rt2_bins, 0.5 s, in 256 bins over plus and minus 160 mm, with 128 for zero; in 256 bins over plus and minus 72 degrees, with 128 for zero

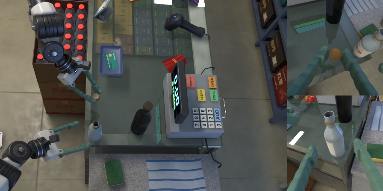R 633 -173 1052, 78 41 -47, 47 -88 0, 78. L 682 -23 1082, 61 -35 -71, -50 -86 0, 26. Camera 663 -552 2309, 15 39 -91, 99 -3 15

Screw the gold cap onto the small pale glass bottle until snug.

0 132 131 126 128 128 128 94 74 137 185 118 111 127 255
